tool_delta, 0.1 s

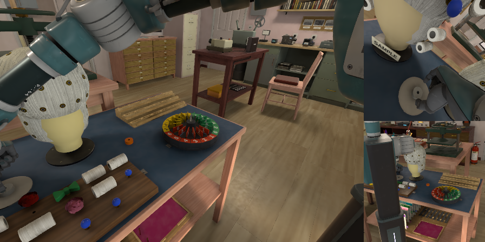R -455 368 306, 0 100 0, -73 0 68, 31, tips 15 15 124, 15 78 125, 7 44 74, -10 40 66, -21 39 60. Base. Camera 414, 2 50 87, 100 -4 0

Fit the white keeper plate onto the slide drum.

R501499515500500500501t500500500i500499500m500500500r500500500l500500500 B500500500
